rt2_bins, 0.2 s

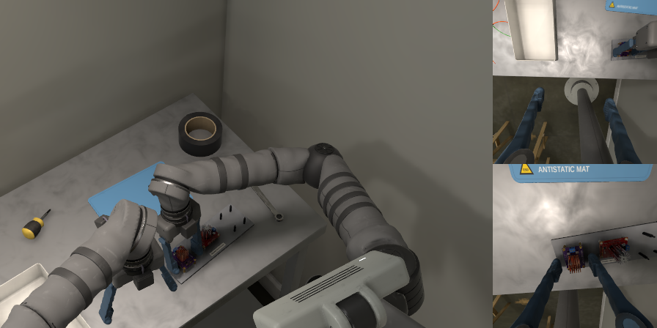R 482 -188 38, -16 2 -99, -13 -99 0, 57. L 415 26 231, 0 0 -100, -35 -94 0, 124. Camera -104 492 1542, 34 -52 -79, -79 -61 6

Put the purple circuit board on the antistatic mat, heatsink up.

0 128 128 128 128 128 128 185 128 128 128 128 128 128 0
